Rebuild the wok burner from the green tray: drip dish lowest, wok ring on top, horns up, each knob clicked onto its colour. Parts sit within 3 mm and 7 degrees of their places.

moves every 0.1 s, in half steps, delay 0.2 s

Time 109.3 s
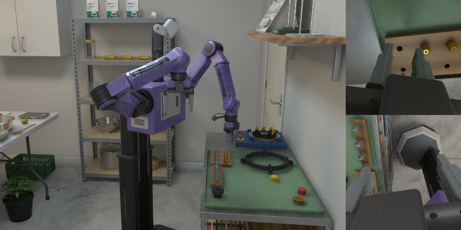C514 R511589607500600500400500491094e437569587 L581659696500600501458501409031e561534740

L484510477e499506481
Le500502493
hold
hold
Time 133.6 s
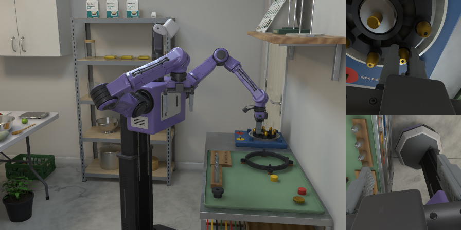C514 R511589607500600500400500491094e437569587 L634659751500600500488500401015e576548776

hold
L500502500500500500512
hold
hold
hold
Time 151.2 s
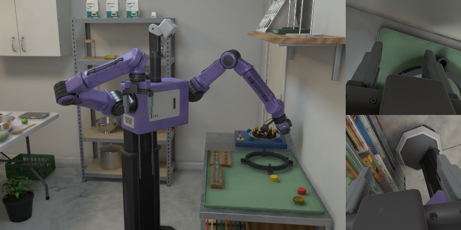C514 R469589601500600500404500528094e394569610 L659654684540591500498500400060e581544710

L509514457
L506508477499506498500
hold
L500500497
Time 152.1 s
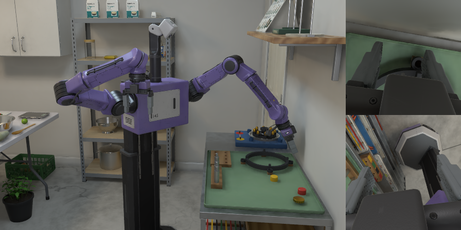C514 R469589601500600500404500528094e394569610 L661658672542591495488500401060e584551705

R497500500 L498498497 B500500456
B500500445
R494500499 L497498495 B500500436
B500500430
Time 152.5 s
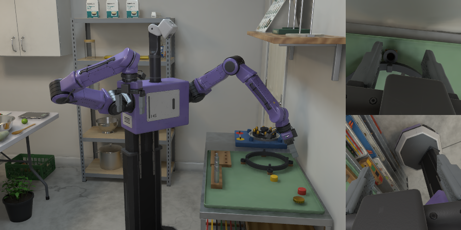C514 R459589602500600500407500537094e386569616 L656658654541591490479499402060e583551697

R498500501 L499500498 B500500427
R498500501 B500500428
B500500432
B500500439
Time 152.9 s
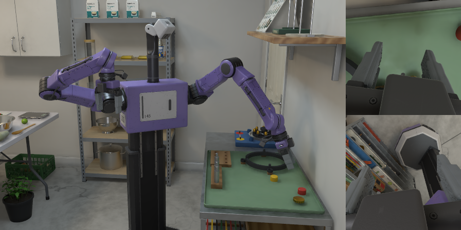C514 R435589608500600500417500556094e367569636 L639658617538591482459500409060e576551675

B500500448
L502500503 B500500460
B500500474
R504500499 L504500502 B500500489
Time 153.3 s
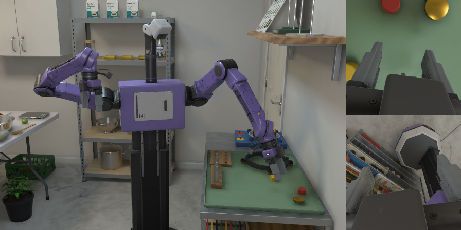C514 R416589617500600500428500569094e355570658 L619658590535591476443500418060e567551656

L505500504
hold
R503498500
hold
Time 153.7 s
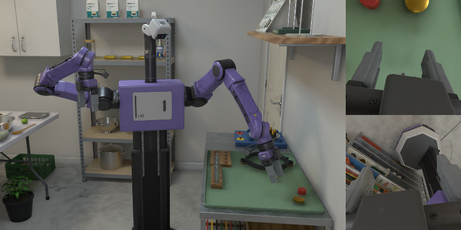C514 R414589619500600500430500572094e352569664 L615658586534591475441500420060e564551652

hold
hold
hold
L507500493
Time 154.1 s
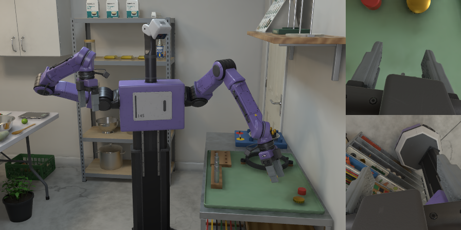C514 R414589619500600500430500572094e352569664 L615657586534591475441500420060e564551652

L516502484
L531504468
L547510452
L558516440
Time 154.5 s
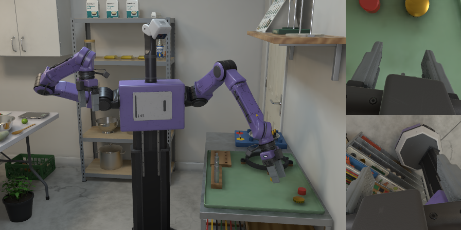C514 R414589619500600500430500572094e352569664 L617658584534591475441500420060e565552652

L563524436
L557526443
L548524454499502498500
L531518468
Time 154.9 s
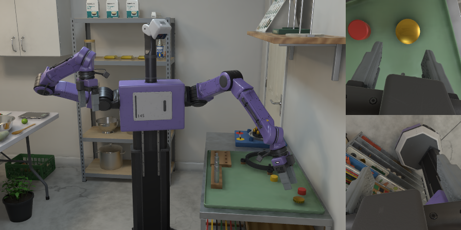C514 R414589619500600500430500572094e352569664 L627661574533591475441500420060e572563649

L521512481
hold
L505502497
hold
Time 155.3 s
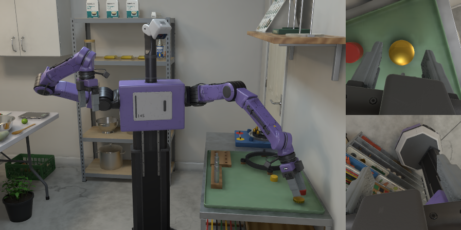C514 R414589619500600500430500572094e352569664 L633664568534591475440500420060e576575646

hold
hold
L500516500
L502530499
L500538500
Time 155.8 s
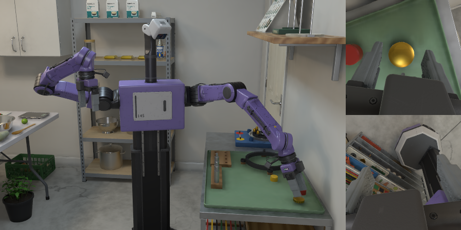C514 R414589619500600500430500572094e352569664 L633664568534591474440500420060e576576646

L500532500
L500520500
hold
L500502500
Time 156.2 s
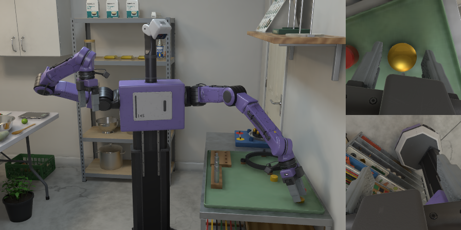C514 R414589619500600500430500572094e352569664 L633670568534591475440500420060e576580645

hold
L500500500500500500460
L500500500500500500460
L500500500500500500460
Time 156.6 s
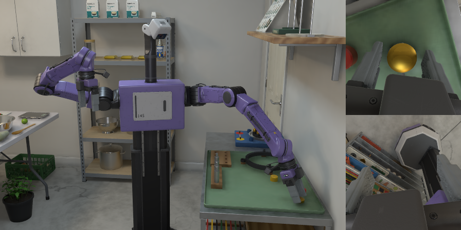C514 R414589619500600500430500572094e352569664 L633671568534591474440500420057e576581645

L500500500500500500490
L500492500500500500490
L500480500500500500490
L496462508
L488450525500504500500
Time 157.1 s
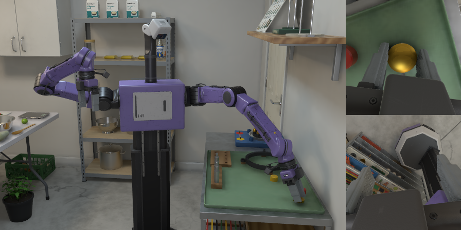C514 R414589619500600500430500572094e352569664 L633670568534591474440500420043e576581645

L477438548500508500500
L468434573500512500500
L459432592501514502500
L456436601501516502500
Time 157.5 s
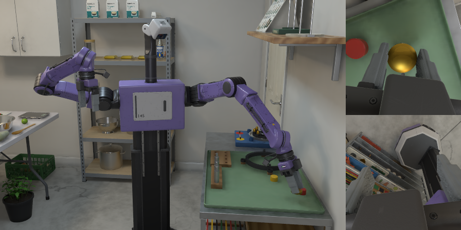C514 R414589619500600500430500572094e352569664 L631662573533590473437500422043e576570648

L455444603501518502500
L455452603503518500500
L457462596503514500500
L463470582502510499500
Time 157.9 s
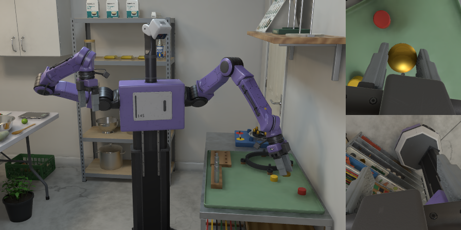C514 R414589619500600500430500572094e352569664 L623651590530590470430499429043e574549660

L473480563500508500500
L481488543
L490494524
L495496511
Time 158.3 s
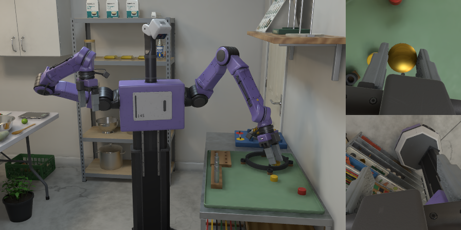C514 R414589619500600500430500572094e352569664 L617646605528590468425500434043e571537672

hold
hold
hold
B500500502
B500500509
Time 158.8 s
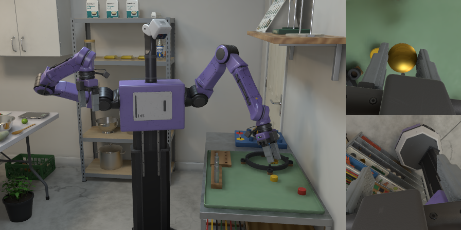C514 R414589619500600500430500572094e352569664 L616645607528591468425500434043e570535674

B500500520
L501500502 B500500532
R503500500 L502500503 B500500541
B500500550
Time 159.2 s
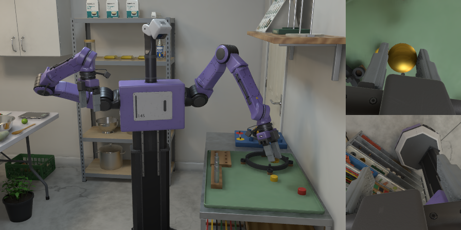C514 R416589617500600500428500570094e354569660 L619645610529591469427500432043e571535677

R503500500 L502500503 B500500557
B500500564
B500500570
L501498502 B500500575
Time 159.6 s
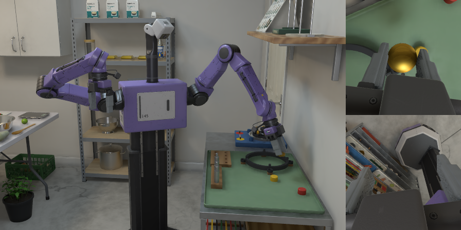C514 R431589610500600500419500559094e363569643 L633645633533591473437500422043e576535691

R501498502 B500500578
L500498503 B500500580
B500500581
R500500500 B500500579
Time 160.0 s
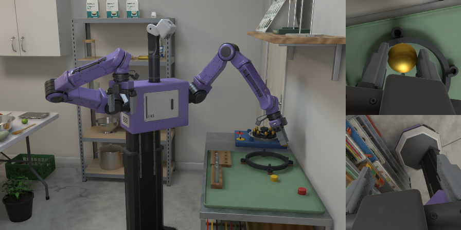C514 R456589603500600500408500539094e381569620 L647645670538591481456500410043e579535714

B500500577
B500500573
B500500568
B500500561
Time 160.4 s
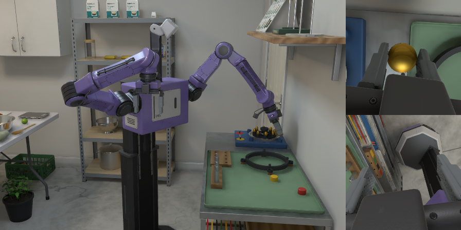C514 R483589601500600500401500516094e407569601 L653645712541591491479500402043e576535739

R497500500 L499498498 B500500554
B500500546
B500500536
R496500498 L500498497 B500500526
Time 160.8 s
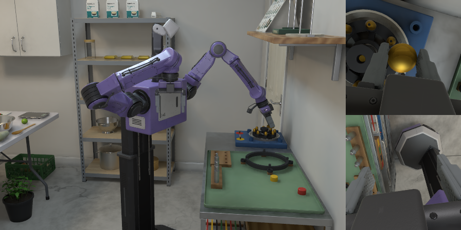C514 R504589605500600500400500497094e430569590 L650645746542591499498499400043e569535757

B500500516
R496500498 L499498496
hold
hold
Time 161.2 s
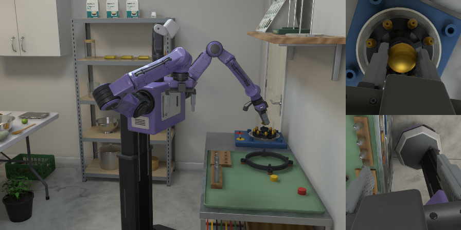C514 R513589608500600500401500489094e440569586 L647645761542591502506500400043e565535765

hold
hold
L500502500
L500514500
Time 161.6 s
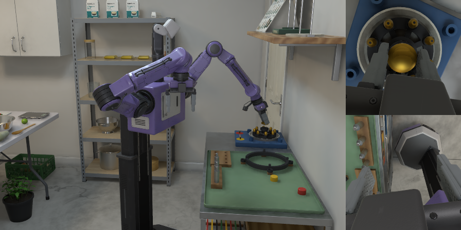C514 R513589608500600500401500489094e440569586 L647645760542591502506500400043e565535765

L499528498
L499532498
L499526498
L500516500
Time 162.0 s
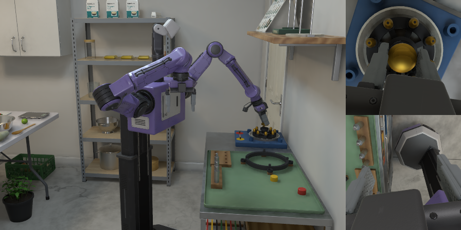C514 R513589608500600500401500489094e440569586 L647648760542591502506500400043e567536764

L500510500
hold
hold
hold
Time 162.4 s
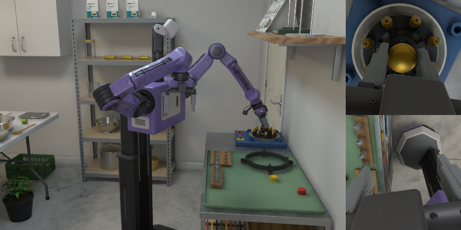C514 R513589608500600500401500489094e440569586 L647652760542591502506500400043e569538763

L500502500500500500513
hold
hold
hold
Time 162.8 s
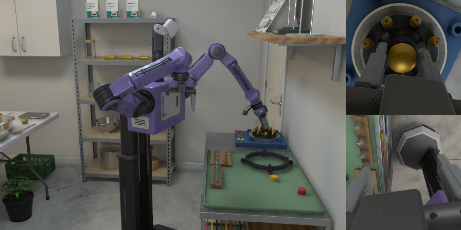C514 R513589608500600500401500489094e440569586 L647652760542591503506500400056e569538763

L500496500
L498484501
L495472496
L482466478500506500500
L469464456500514503482
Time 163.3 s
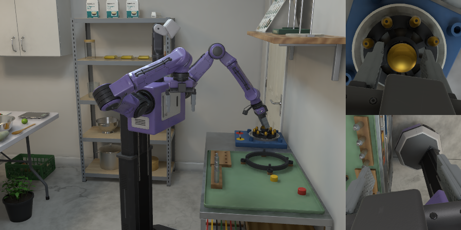C514 R513589608500600500401500489094e440569586 L647650760542591502506500400056e569538763

L448468429501520504500
L434472409501526504500
L424478399500530507500
L423480393500534507500
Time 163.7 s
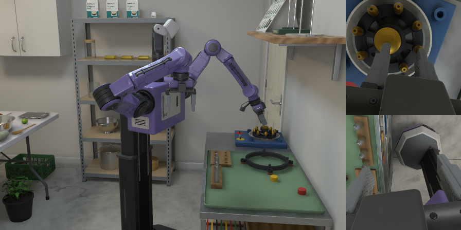C514 R513589608500600500401500489094e440569586 L641644751541591499498500400038e563533762

L421484391500536507500
L420486393500538507500
L420488393501540509500
L420490393503540508500
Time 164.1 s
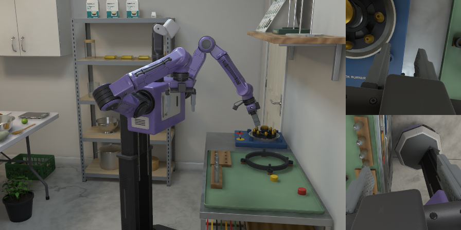C514 R513589608500600500401500489094e440569586 L626641732537593491477500403038e555528758

L420492393503542508500e488494494
L420494393503542508500e495498493
L420496393503542508500
L419500395503542508500
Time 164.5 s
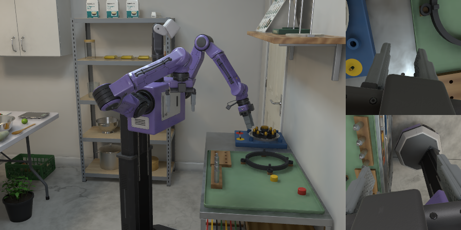C514 R513589608500600500401500489094e440569586 L612639713530594485454501411038e550526756

L418502394503544508500
L418502394503544508500
L418506394506544508500
L420506393505542507500
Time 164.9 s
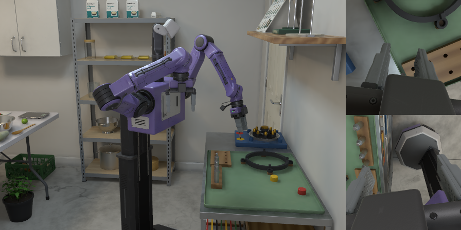C514 R513589608500600500401500489094e440569586 L597639695521596481432501427038e550526752

L418510394505540507500
L418512394503538505500
L418514394505538504500
L419516395505536504500
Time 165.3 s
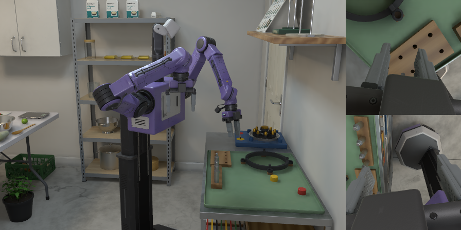C514 R513589608500600500401500489094e440569586 L583640676513597481416501446038e551528744

L423516397505534504500
L427518402502530503500
L436518416502524503500e502536440
L446516430501518502500e499532450
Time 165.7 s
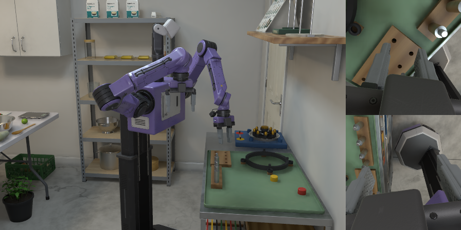C514 R513589608500600500401500489094e440569586 L569643658507598482406501466038e552533731

L463510450501512502500
L475506468
L487504485
hold
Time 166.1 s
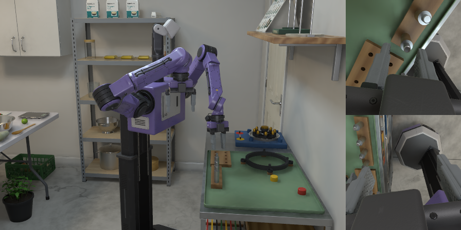C514 R513589608500600500401500489094e440569586 L560646646504599483403500476038e551539721

hold
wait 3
L503498500
hold
hold
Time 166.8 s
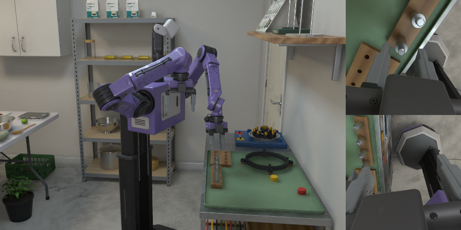C514 R513589608500600500401500489094e440569586 L558646645504598483403500477038e551540719

hold
L500516503500502500500
L500532503
L500548503
L498552501
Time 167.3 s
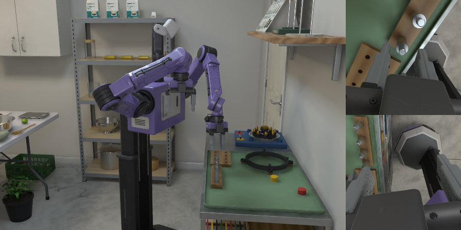C514 R513589608500600500401500489094e440569586 L559647645504598483403500477038e551540719

L500554500e510526476
L501552502e516528481
L500536500e515522487
Le508512494
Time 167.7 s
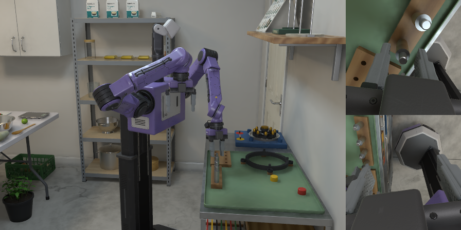C514 R513589608500600500401500489094e440569586 L559656645504599483403500478038e552544715

L500504500
hold
hold
L500500500500500500462
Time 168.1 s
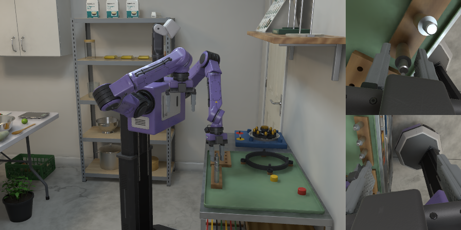C514 R513589608500600500401500489094e440569586 L559660645504599483403500478038e554547713

hold
hold
hold
L500494503
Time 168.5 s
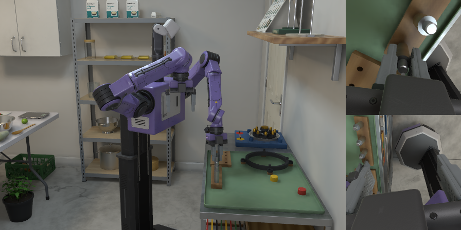C514 R513589608500600500401500489094e440569586 L559660645504598483403500478021e554547713

L500484503
L500472500
L500462500
L508456511500498500500
L523456530500494500500
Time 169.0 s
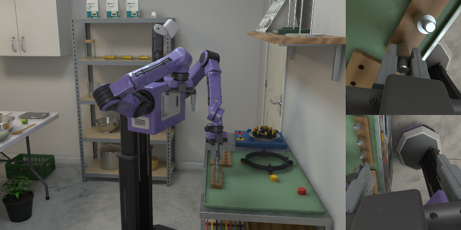C514 R513589608500600500401500489094e440569586 L559658645504598483403500478021e554545715

L545464554500488500500
L566470576500484500500
L576476591500482500500
L581478597500480500500
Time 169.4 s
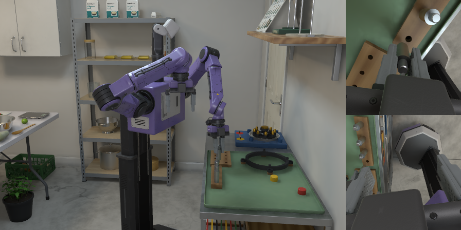C514 R513589608500600500401500489094e440569586 L562651649504598483403500474021e554541721

L582480599502478499500e523478579
L582482599502476499500
L583482601502474499500
L584482600502474499500
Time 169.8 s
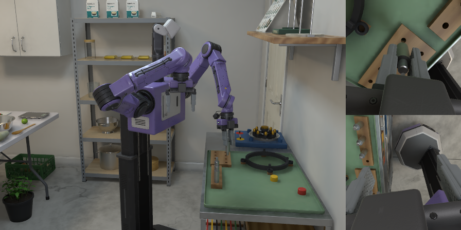C514 R513589608500600500401500489094e440569586 L577647666506598483407500463021e558535735

L583482601500472500500
L583484601500472500500
L583484601501470502500
L584482600503470500500
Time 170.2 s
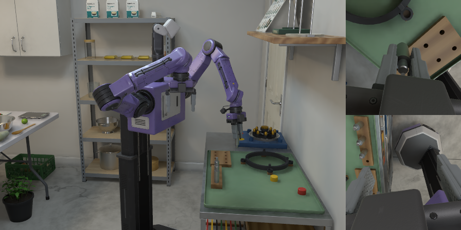C514 R513589608500600500401500489094e440569586 L592643684509598484414500448021e561533749

L584482600502470499500
L584482600502470499500e503504557
L584482600502470499500e505508555
L586482601502470499500e506510550
